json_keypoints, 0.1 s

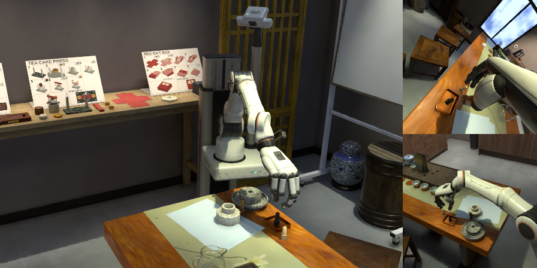R 823 -32 123, 9 -5 -99, 94 34 7, 34, tips 22 39 177, 34 94 178, 9 94 178, -14 57 94, -31 56 84. Camera 2177 -654 926, -91 21 -36, 22 97 2
{"arm": {"points": [811.8, -25.8, 242.1, 797.8, -41.5, 120.9, 848.4, -23.0, 124.7], "thumb": [21.8, 38.7, 176.7], "index": [34.1, 94.1, 178.1], "middle": [8.6, 93.9, 178.0], "ring": [-14.0, 57.1, 94.1], "little": [-30.6, 55.7, 84.4]}}

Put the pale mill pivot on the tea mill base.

{"arm": {"points": [850.3, -12.6, 229.7, 841.8, -44.1, 111.1, 892.7, -25.4, 114.9], "thumb": [21.9, 38.8, 176.8], "middle": [8.6, 94.0, 178.0], "ring": [-14.1, 56.8, 93.5], "little": [-30.5, 55.7, 84.4]}}
